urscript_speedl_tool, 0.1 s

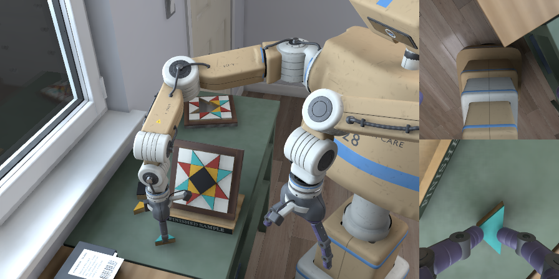R -154 876 732, 0 100 -1, 22 -1 -97, 12, tips 0 -14 145, 0 15 146. L 158 657 522, 0 100 0, -69 0 73, 126, tips 0 75 146, 0 -74 147. Base. Camera 1730, -2 60 80, 100 3 0

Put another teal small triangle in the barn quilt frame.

speedl(in_tool([-0.004, -0.004, -0.009, 0.00, 0.00, 0.00]), a=5) # right
rq_move(255) # right
set_thumb([0.000, 0.011, -0.010]) # right
set_index([0.000, -0.020, -0.016]) # right
speedl(in_tool([0.000, 0.000, 0.000, 0.00, 0.00, 0.00]), a=5) # left
rq_move(0) # left
set_thumb([0.000, 0.000, 0.000]) # left
set_index([0.000, 0.000, 0.000]) # left
set_base([0.000, 0.000, 0.00])
